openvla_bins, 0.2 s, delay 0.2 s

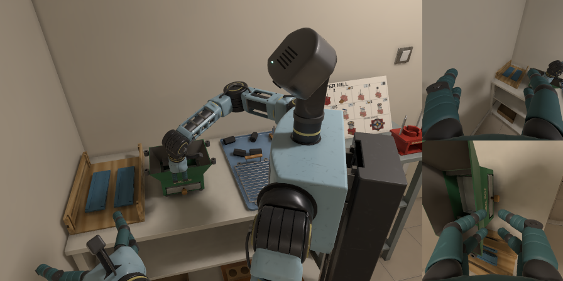R -124 130 1156, -4 56 83, 19 82 -54, 17, tips 19 -17 131, 19 16 131, -19 17 131, -19 -17 131. L -202 181 493, -68 -16 72, 69 -48 54, 112, tips 19 66 131, 19 -66 131, -19 -66 131, -19 66 131. Base. Camera 897, -6 -84 -54

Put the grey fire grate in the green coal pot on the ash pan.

146 106 154 128 123 133 41 128 128 128 128 128 128 128 128 128 128 128 128 128 128 128 128 128 128 255 128 128 128 128 128 128 128 128 128 128 128 128 128 128 128
